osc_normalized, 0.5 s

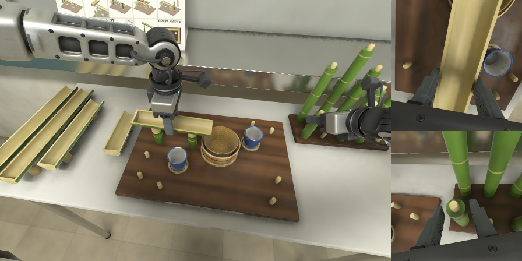R 532 -290 101, 69 21 -69, 30 -95 0, 40. L 445 120 119, 0 0 -100, -100 0 0, 51. Base. Head 8 52. Camera 115 10 513, 62 8 -78, 14 -99 0

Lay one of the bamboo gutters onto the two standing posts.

[0.022, 0.006, -0.023, 0.000, 0.000, 0.000, 0.27, -0.002, 0.003, -0.035, -0.002, -0.004, -0.002, 0.26, 0.000, 0.000, 0.000, 0.000, 0.000]
